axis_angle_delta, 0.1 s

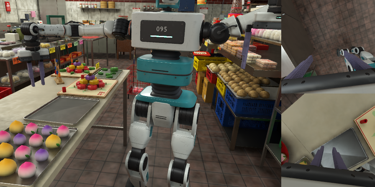R 329 -570 142, 0 0 -100, -86 51 0, 35. L 326 408 323, 0 0 -100, 0 -100 0, 128. Base. Camera 1118 263 467, -88 -32 -34, -35 94 2

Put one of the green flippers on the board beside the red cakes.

right position: 0.0 0.0 0.0; rotation: 0.04 -0.99 0.12 0.2
left position: -0.1 0.0 0.0; rotation: 0.01 -1.00 0.05 0.2
base: -5.4 0.0 0.0
